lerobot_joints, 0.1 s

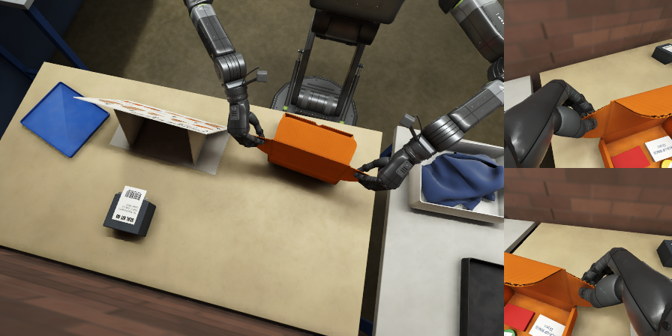R joints 85 51 -85 94 75 -42 63, 589 -158 1003, 3 57 -82, 100 -6 0, 1, tips 15 36 125, 21 52 126, 4 51 126, -12 51 121, -27 53 109. L joints 82 46 -80 85 86 -43 46, 607 147 1005, -3 -57 -82, -100 5 0, 1, tips 15 -37 125, 21 -53 126, 4 -52 126, -13 -52 122, -27 -54 109. Torso joints 305. Base. Camera 938 -56 1818, -30 -11 -95, -30 95 -2
{"right_j1.pos": 84.6, "right_j2.pos": 51.0, "right_j3.pos": -84.8, "right_j4.pos": 93.7, "right_j5.pos": 75.5, "right_j6.pos": -41.5, "right_j7.pos": 62.7, "right_grip.pos": 1, "right_thumb_x.pos": 14.9, "right_thumb_y.pos": 36.1, "right_thumb_z.pos": 124.8, "right_index_x.pos": 21.1, "right_index_y.pos": 51.8, "right_index_z.pos": 125.8, "right_middle_x.pos": 4.0, "right_middle_y.pos": 51.4, "right_middle_z.pos": 125.8, "right_ring_x.pos": -12.2, "right_ring_y.pos": 51.0, "right_ring_z.pos": 121.4, "right_little_x.pos": -27.3, "right_little_y.pos": 53.0, "right_little_z.pos": 109.2, "left_j1.pos": 82.3, "left_j2.pos": 46.4, "left_j3.pos": -80.4, "left_j4.pos": 84.9, "left_j5.pos": 86.2, "left_j6.pos": -42.9, "left_j7.pos": 45.6, "left_grip.pos": 1, "left_thumb_x.pos": 15.0, "left_thumb_y.pos": -37.2, "left_thumb_z.pos": 125.3, "left_index_x.pos": 21.0, "left_index_y.pos": -53.2, "left_index_z.pos": 125.8, "left_middle_x.pos": 4.0, "left_middle_y.pos": -52.2, "left_middle_z.pos": 126.2, "left_ring_x.pos": -12.7, "left_ring_y.pos": -52.0, "left_ring_z.pos": 121.6, "left_little_x.pos": -27.2, "left_little_y.pos": -53.5, "left_little_z.pos": 109.1, "t1.pos": 304.7, "forward.pos": 0.0, "left.pos": 0.0, "turn_left.pos": 0.0}

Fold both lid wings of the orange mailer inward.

{"right_j1.pos": 84.5, "right_j2.pos": 51.0, "right_j3.pos": -84.8, "right_j4.pos": 93.8, "right_j5.pos": 75.4, "right_j6.pos": -41.5, "right_j7.pos": 62.7, "right_grip.pos": 0, "right_thumb_x.pos": 17.9, "right_thumb_y.pos": 58.6, "right_thumb_z.pos": 115.2, "right_index_x.pos": 19.6, "right_index_y.pos": 36.9, "right_index_z.pos": 119.9, "right_middle_x.pos": 4.5, "right_middle_y.pos": 45.4, "right_middle_z.pos": 122.2, "right_ring_x.pos": -12.2, "right_ring_y.pos": 47.0, "right_ring_z.pos": 121.3, "right_little_x.pos": -27.3, "right_little_y.pos": 49.3, "right_little_z.pos": 109.2, "left_j1.pos": 82.3, "left_j2.pos": 46.4, "left_j3.pos": -80.4, "left_j4.pos": 84.9, "left_j5.pos": 86.1, "left_j6.pos": -42.9, "left_j7.pos": 45.6, "left_grip.pos": 0, "left_thumb_x.pos": 19.0, "left_thumb_y.pos": -72.0, "left_thumb_z.pos": 108.2, "left_index_x.pos": 20.0, "left_index_y.pos": -39.8, "left_index_z.pos": 118.7, "left_middle_x.pos": 4.5, "left_middle_y.pos": -44.2, "left_middle_z.pos": 121.1, "left_ring_x.pos": -11.7, "left_ring_y.pos": -48.0, "left_ring_z.pos": 120.1, "left_little_x.pos": -27.3, "left_little_y.pos": -50.3, "left_little_z.pos": 109.1, "t1.pos": 304.7, "forward.pos": 0.0, "left.pos": 0.1, "turn_left.pos": 0.0}
